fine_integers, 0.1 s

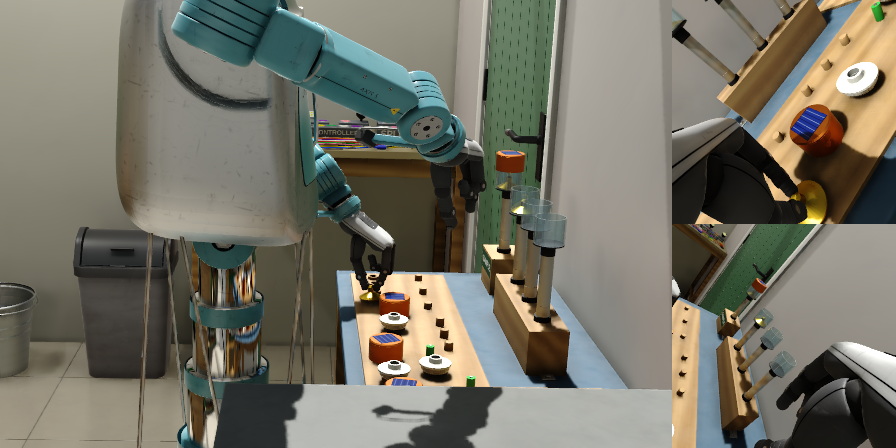R 346 -288 1063, 16 21 -97, 59 77 26, 21, tips 15 22 124, 15 72 126, 6 43 74. L 258 179 801, 0 0 -100, -96 28 0, 0, tips 15 -36 124, 16 -57 125, 6 -44 71. Base. Camera 133 -1652 1404, 3 97 -26, 100 -2 3
34578,-28837,106288,9779,28742,3811,2073,1541,2163,12415,1520,7163,12555,619,4309,7437,25786,17948,80077,-18823,25126,47,0,1523,-3560,12413,1650,-5653,12515,640,-4388,7052,0,0,0

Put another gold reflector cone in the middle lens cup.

34578,-28856,106292,9778,28742,3810,2049,1552,2124,12409,1566,7165,12551,611,4323,7463,26588,17549,82577,-18810,25123,46,0,1595,-4569,12098,1816,-4676,12157,640,-4388,6752,-2,-1,0
